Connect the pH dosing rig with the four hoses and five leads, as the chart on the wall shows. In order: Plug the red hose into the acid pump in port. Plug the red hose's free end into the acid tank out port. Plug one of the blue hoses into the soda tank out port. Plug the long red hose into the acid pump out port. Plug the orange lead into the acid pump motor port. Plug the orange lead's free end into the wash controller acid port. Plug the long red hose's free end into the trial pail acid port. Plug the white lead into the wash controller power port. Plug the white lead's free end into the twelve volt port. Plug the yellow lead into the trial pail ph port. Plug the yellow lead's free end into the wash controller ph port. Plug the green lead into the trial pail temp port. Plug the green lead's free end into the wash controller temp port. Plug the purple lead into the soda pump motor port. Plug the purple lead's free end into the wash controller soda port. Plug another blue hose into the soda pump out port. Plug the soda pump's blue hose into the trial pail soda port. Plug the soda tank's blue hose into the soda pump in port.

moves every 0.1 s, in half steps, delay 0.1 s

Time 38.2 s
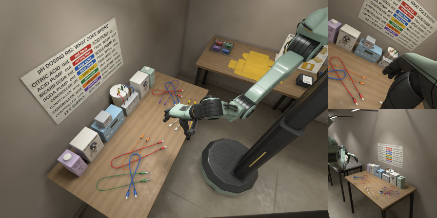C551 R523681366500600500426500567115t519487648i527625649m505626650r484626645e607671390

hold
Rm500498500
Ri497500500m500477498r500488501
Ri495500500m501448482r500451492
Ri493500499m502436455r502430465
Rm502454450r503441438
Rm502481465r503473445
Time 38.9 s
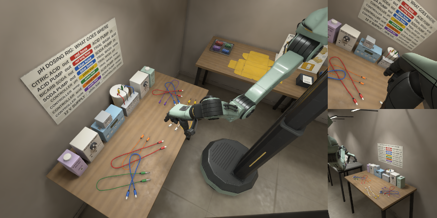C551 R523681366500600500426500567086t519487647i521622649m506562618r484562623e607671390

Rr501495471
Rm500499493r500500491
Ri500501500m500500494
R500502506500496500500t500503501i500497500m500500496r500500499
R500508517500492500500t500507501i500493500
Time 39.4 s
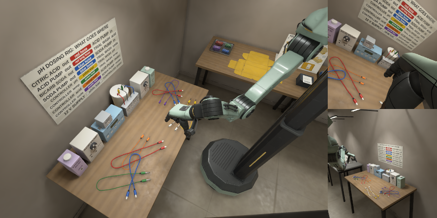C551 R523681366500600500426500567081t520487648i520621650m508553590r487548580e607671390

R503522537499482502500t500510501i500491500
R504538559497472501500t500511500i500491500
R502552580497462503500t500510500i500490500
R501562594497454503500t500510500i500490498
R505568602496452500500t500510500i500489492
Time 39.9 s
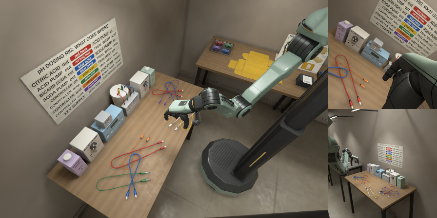C551 R523691381499600499411499545058t520502649i520605650m508553590r486548580e611684402

R506566603496452500500t500510495i501490486
R509564602496452500500t501511488i502491483
R514564601496452499500t501510484i502492489
R517562602499454497500t501507487i501491495
R521560604500456496500t501507491i501490499
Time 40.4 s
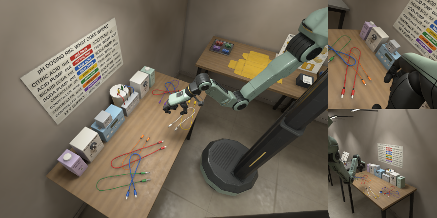C551 R526711412501600495400501496030t521521633i522587631m508553590r486548580e625703432

R523556605500456494500t501508496i501495500
R525556603502456494500t501510498i501495500
R530554603502456494500
R532552604505456493500t500504500
R532552604507458494500t500501500
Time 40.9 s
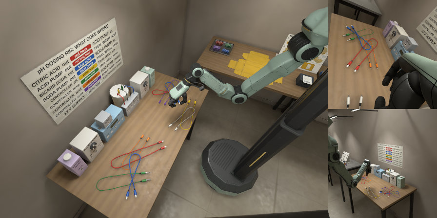C551 R533724438508600498409506458015t522532629i523579631m508553590r487548580e629706445

R534550602507458494500t500501500
R536550603504458495500t500498499i500499499
R537550601503458497500t500503498i500495498m500500498r500500499
R539550600505458498500t500502500i500499500m500499500r500501500
R541550601505456498500t500503500i500498500m500500499
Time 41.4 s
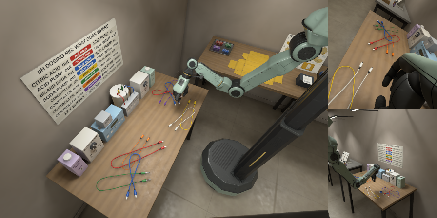C551 R544740470510599507437512423011t522534628i524576629m508552589r486548579e630704461

R544548600503458499500t500500501i500502501m500500501r500500501
R547548598501458498500
R547548597501458498500
R548546595500460500500
R542540582500464500500
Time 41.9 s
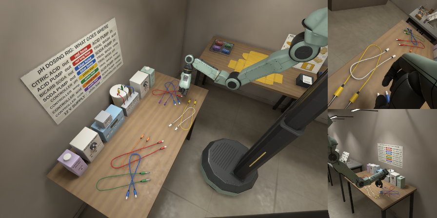C551 R556753495508599510469512406011t522534629i524578630m508552590r487548580e628699471

R535530566500472500500
R521518542503482499500
R507508515503492499500
hold
hold
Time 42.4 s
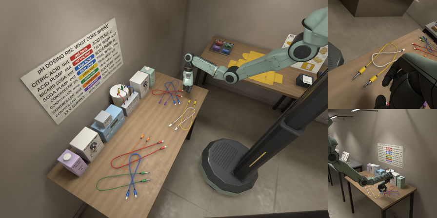C551 R562759507506599511487511402012t522534629i524578630m508552590r487548580e625694480

hold
B500500504
B501500513
B502500525
B503500537
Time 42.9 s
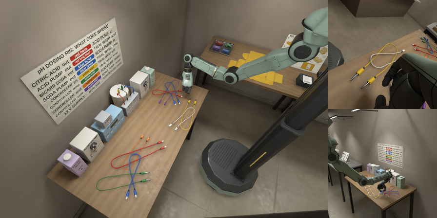C551 R560759504506599511489512401012t522534629i524578630m508552590r487548580e624694479

R497500497 B503500546
B504500553
B504500557
B504500559
B504500556
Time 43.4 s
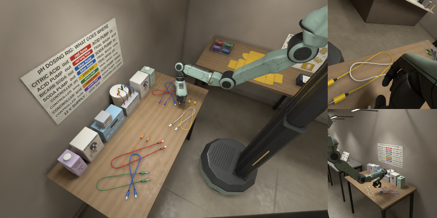C551 R545759478503599512508512401012t522534629i524578630m508552590r487548580e615694467

B504500552
B504500545
B503500535
B502500524
R501500503 B501500511
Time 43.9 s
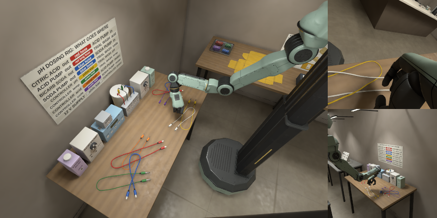C551 R537759454501599513525512404012t522534629i524578630m508552590r487548580e607694453

B505500498
B515500486
R499500504 B529499476
R493504506 B540499468
B548499463
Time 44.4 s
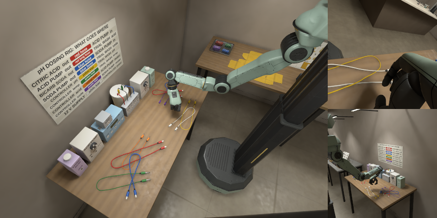C551 R531758463501599513521512403012t522534629i524578630m508552590r487548580e601695457

B550498461
R501500503 B548498461
B541499468
R505496498 B531499476
B519500484
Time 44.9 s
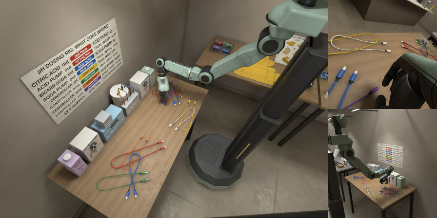C551 R512759497504599512507511401012t522534629i524578630m508552590r487548580e580694482

R502498494 B507500492
B500500487
B498500473
R504498501 B499500464
B500500467
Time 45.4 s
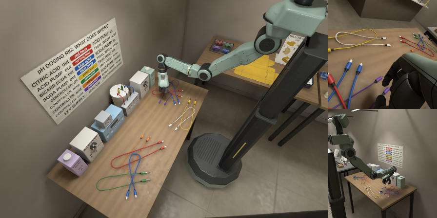C551 R515758506504599512500512401012t522534629i524578630m508552590r487548580e581694487

B501500480
hold
R498498495
hold
hold
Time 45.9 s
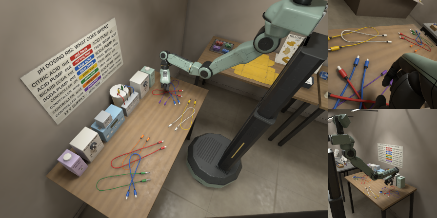C551 R518759513505599512495512401012t522534629i524578630m508552590r487548580e583694492

hold
hold
hold
hold
hold
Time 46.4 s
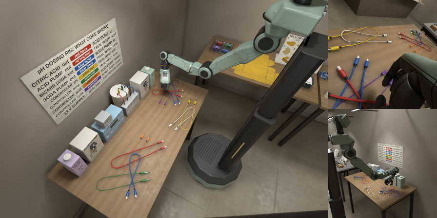C551 R518759513505599512496512401012t522534629i524578630m508552590r487548580e583694491

hold
R500484500
R500472500
R500486504
R505510508499500497500
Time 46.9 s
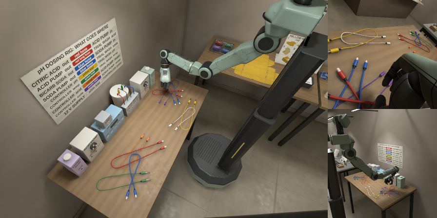C551 R518755513505599512496512401012t522534629i524578630m508552590r487548580e584694492

R509534516498500495500
R512550519498500493500
R523538517498498489500
R536518513495494485500
R544516512496490482500
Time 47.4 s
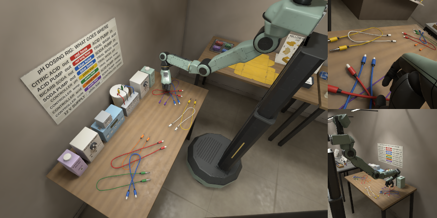C551 R522764517512599509498510400012t522534629i524578630m508552590r487548580e581691495

R544524512498486482500
R529528509499488487500
R512526502
R503514499
hold
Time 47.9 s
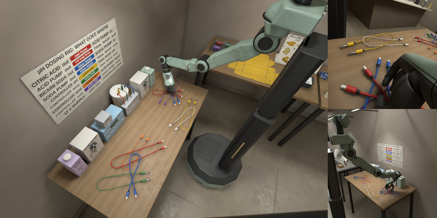C551 R531770519523597509507507401012t522534629i524578630m508552590r487548580e578686499

hold
hold
hold
R515510506500496500500
R534518513499492502500
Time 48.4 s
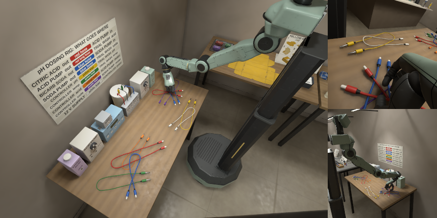C551 R532771520523597509508508401012t522534629i524578630m508552590r487548580e578687498

R552512515499488502500
R561504514499484497500
R552506511498486495500
R532510506497490497500
R516520504
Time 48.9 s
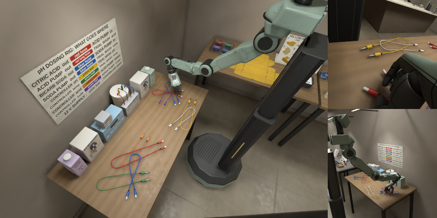C551 R545774523522597510520505402012t522534629i524578630m508552590r487548580e586694497

R504530501
R500532500
R500530500
R500518500
R500506500
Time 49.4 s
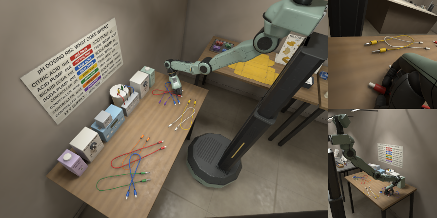C551 R546781523523597510520505402011t522534629i524577630m508552590r487548580e584691499

hold
Ri499501501
Rt500502500i500499501
R500504500t500505500i500496501
hold
R499506502i500496501
